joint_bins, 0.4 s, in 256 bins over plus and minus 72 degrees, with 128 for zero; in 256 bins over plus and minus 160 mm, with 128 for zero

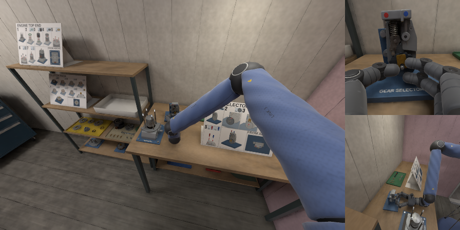R joints 99 -8 -136 100 -52 -85 -73, 866 202 871, 97 23 -6, 22 -97 -12, 7, tips 0 -17 158, 15 14 161, -15 11 159. Torso joints 625. Base. Camera 140 22 1453, 76 21 -62, 27 -96 0

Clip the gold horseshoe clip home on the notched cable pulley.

128 128 128 128 128 128 128 35 128 125 128 128 134 128 128 134 128 128 128 128 128
